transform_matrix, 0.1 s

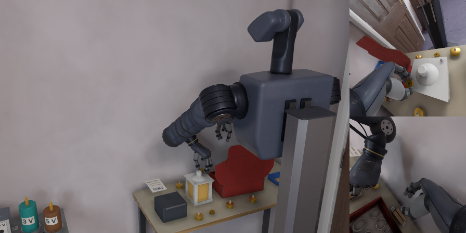R 556 -85 1040, 0 0 -100, 91 42 0, 29, tips 15 25 125, 24 69 126, 6 69 125, -10 40 66, -22 39 60. L 496 65 916, 1 0 -100, 72 70 0, 15, tips 14 -32 124, 24 -63 125, 6 -62 125, -10 -43 56, -22 -42 51. Camera -878 737 1721, 88 -34 -33, -36 -93 0
right matrix: -0.420 0.907 -0.001 0.556 0.907 0.420 0.001 -0.085 0.002 -0.001 -1.000 1.040; gripper: 0.029; thumb: 0.015 0.025 0.125; index: 0.024 0.069 0.126; middle: 0.006 0.069 0.125; ring: -0.010 0.040 0.066; little: -0.022 0.039 0.060
left matrix: -0.696 0.718 0.006 0.496 0.718 0.696 -0.003 0.065 -0.007 0.002 -1.000 0.916; gripper: 0.015; thumb: 0.014 -0.032 0.124; index: 0.024 -0.063 0.125; middle: 0.006 -0.062 0.125; ring: -0.010 -0.043 0.056; little: -0.022 -0.042 0.051

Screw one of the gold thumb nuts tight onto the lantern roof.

right matrix: -0.421 0.907 -0.001 0.555 0.907 0.421 0.002 -0.085 0.002 0.000 -1.000 1.040; little: -0.021 0.039 0.060
left matrix: -0.514 0.858 0.001 0.496 0.858 0.514 0.004 0.066 0.003 0.003 -1.000 0.917; gripper: 0.000; thumb: 0.015 -0.048 0.119; index: 0.023 -0.055 0.123; middle: 0.006 -0.055 0.122; ring: -0.010 -0.042 0.056; little: -0.021 -0.041 0.051
